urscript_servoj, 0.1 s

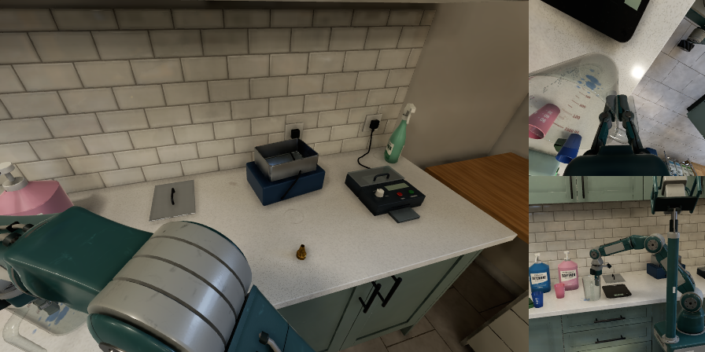R joints -56 29 79 -2 69 -61, 342 474 1033, 6 3 -100, -88 -47 -6, 2. Base. Camera 26 134 1499, 78 -22 -59, -26 -96 0
servoj([-0.9837, 0.4985, 1.3864, -0.0335, 1.1981, -1.0672])
rq_move(246)
set_base([0.000, 0.000, 0.0000])

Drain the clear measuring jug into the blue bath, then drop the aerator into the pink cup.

servoj([-0.9848, 0.5032, 1.4006, -0.0341, 1.1772, -1.0640])
rq_move(255)
set_base([0.000, 0.000, -0.0001])
